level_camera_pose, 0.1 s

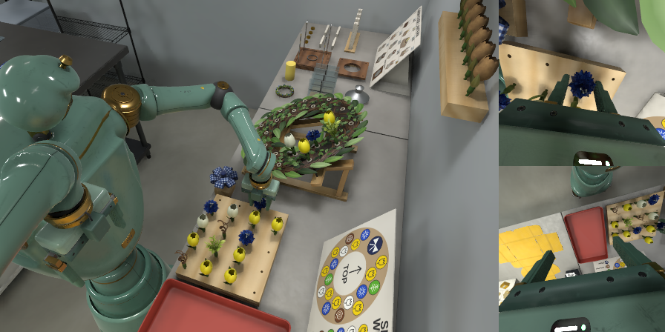R -273 539 285, 0 100 0, 35 0 94, 110. L 25 920 651, 0 100 0, 94 0 -33, 46. Base. Camera 971, -1 75 67, 100 1 0
R432635321500600500535500594110 L506730413500600500594500467046 B500500500

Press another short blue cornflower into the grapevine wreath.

L506730413500600500594500467044
